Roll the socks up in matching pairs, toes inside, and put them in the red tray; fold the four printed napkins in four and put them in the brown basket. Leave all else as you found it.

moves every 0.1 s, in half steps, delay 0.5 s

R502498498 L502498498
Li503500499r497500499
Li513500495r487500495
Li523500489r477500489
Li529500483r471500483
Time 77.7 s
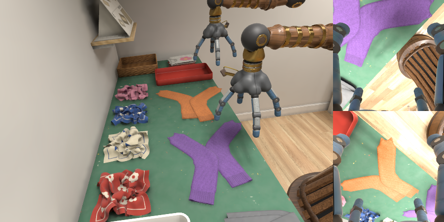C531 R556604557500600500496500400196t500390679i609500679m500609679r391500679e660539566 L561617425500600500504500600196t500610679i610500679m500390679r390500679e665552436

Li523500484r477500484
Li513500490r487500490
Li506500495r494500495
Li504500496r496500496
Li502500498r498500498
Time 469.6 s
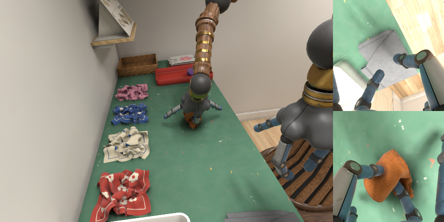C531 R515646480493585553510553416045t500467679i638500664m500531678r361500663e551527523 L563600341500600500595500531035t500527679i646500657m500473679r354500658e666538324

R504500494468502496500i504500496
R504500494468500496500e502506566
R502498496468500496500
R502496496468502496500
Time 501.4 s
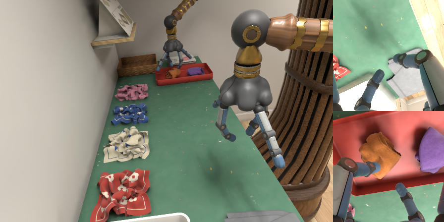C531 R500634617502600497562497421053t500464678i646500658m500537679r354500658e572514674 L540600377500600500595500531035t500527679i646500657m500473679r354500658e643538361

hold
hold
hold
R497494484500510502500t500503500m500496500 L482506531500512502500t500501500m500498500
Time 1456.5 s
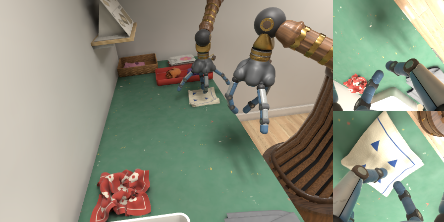C531 R537642535500600500508500400035t500478678i637500663m500532678r363500663e583519613 L555605415483598499598517508015t500505676i639500661m500471679r360500660e652572367

Rt500471499i482500506m500518501r518500506
Rt500471497i482500505m500518500r518500505
Rt500472495i482500504m500518500r518500504
Rt500472493i485500502m500518499r515500503
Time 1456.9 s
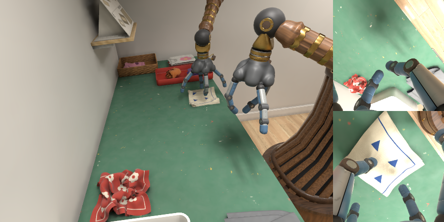C531 R537642535500600500508500400088t500446686i615500675m500553684r385500675e583519613 L555605415483598499598517508015t500505676i639500661m500471679r360500660e652572367

Rt500473490i489500501m500518497r511500501
Rt500474489i491500500m500518497r508500500
Rt500481491i493500499m500518496r506500499
Rt500489494i494500499m500518495r506500499
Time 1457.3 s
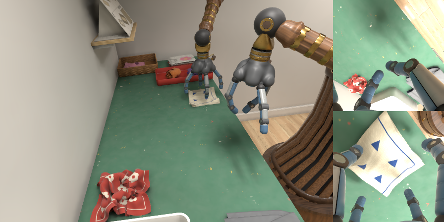C531 R537642535500600500508500400148t500408684i593500682m500576685r406500682e583519613 L555605415483598499598517508015t500505676i639500661m500471679r360500660e652572367

R502500504i494500499m500518494r506500499
Rt500499499i494500499m500517493r506500499
Rt500501500i494500499m500514493r506500499
R502498500t500502501i494500498m500511494r505500498
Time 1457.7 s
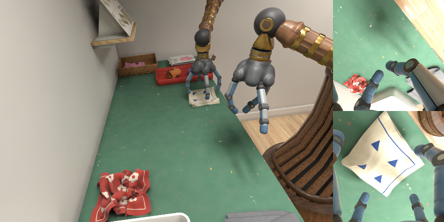C531 R537642535500600500508500400196t500375672i580500682m500598682r419500683e583519613 L555605415483598499598517508015t500505676i639500661m500471679r360500660e652572367

Ri495500498r505500498
R502506500i496500498r505500498
R502518500t500501500i498500499r503500499
R502526500
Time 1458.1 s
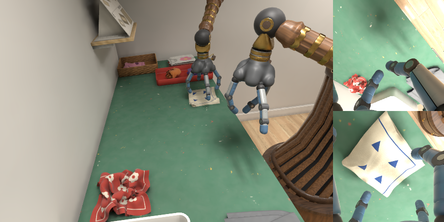C531 R537642536500600500508500400196t500371669i573500681m500618675r426500681e583519613 L555605415483598499598517508015t500505676i639500661m500471679r360500660e652572367

R502528500e497516486
R502522502
R502510502
hold
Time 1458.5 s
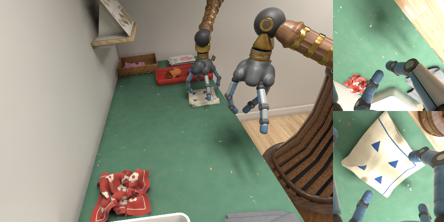C531 R537644535500600500508500400196t500373670i567500679m500625671r432500679e583520613 L555605415483598499598517508015t500505676i639500661m500471679r360500660e652572367

hold
R500506500
R498516500
R498520500
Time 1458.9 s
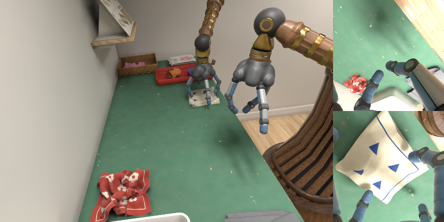C531 R537649536500600500508500400196t500374670i567500679m500625671r432500679e583523611 L555605415483598499598517508015t500505676i639500661m500471679r360500660e652572367

R498520500500500502500
R498518500
R498516502
R499510508
R499506516
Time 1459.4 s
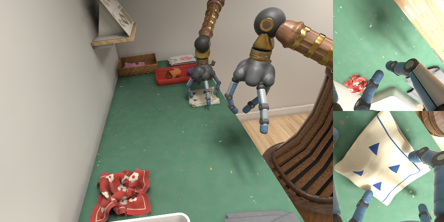C531 R536651536500600500508500400196t500373670i567500679m500625671r432500679e583525610 L555605415483598499598517508015t500505676i639500661m500471679r360500660e652572367

R499506520
R499504522
R500504524e505496510
R500504524e505496510
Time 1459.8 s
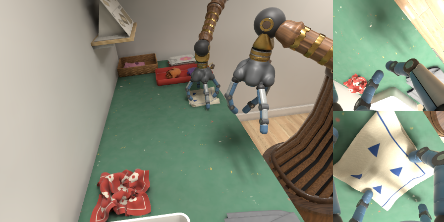C531 R535655536500600500508500400196t500373670i568500678m500625671r432500679e583527609 L555605415483598499598517508015t500505676i639500661m500471679r360500660e652572367

R502504524e507500510 L502498502
R501504522e507500510
R501504514
hold
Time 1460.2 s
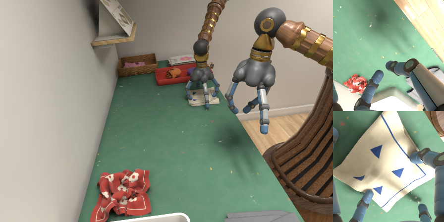C531 R535655539500600500508500400196t500373670i567503678m500625671r433501679e584526611 L555605415483598499598517508015t500505676i639500661m500471679r360500660e652572367

hold
R502504506
R502498506t500499500
R502486506
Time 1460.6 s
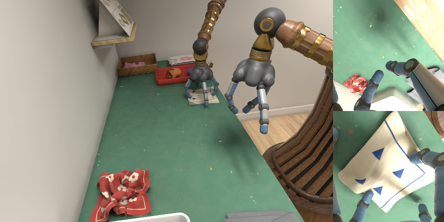C531 R535655543500600500508500400196t500373670i567503678m500625671r433501679e585526613 L555605415483598499598517508015t500505676i639500661m500471679r360500660e652572367

R500476506
R500470504
R502470506
R503470512500500498500
R499470518e501478512
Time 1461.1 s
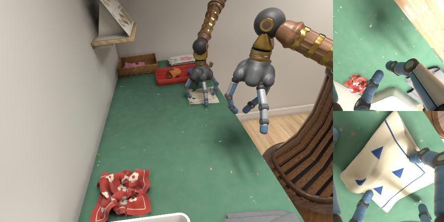C531 R535654543500600500508500400196t500373670i567500679m500625671r433500679e586525614 L555605415483598499598517508015t500505676i639500661m500471679r360500660e652572367

R499470518e501478512
R501478514e501486508
hold
hold
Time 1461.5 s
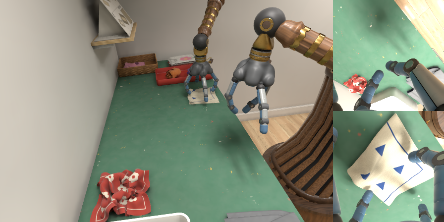C531 R535647545500600500508500400196t500372670i567500679m500625671r433500679e586521617 L555605415483598499598517508015t500505676i639500661m500471679r360500660e652572367

R502498500
hold
R502498500t500520509i517500500m500484507r483500500
Rt500527512m500483508
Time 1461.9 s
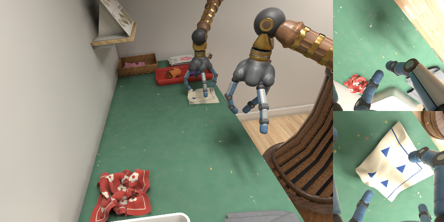C531 R534643548500600500508500400196t500372670i567500679m500625671r433500679e587517620 L555605415483598499598517508015t500505676i639500661m500471679r360500660e652572367

Rt500527511i517500499m500483507r483500499
Rt500528508i518500498m500482506r482500498
Rt500522504i517500497m500483505r482500497
Rt500516502i517500496m500485504r483500496
Rt500510500i517500495m500487504r483500495
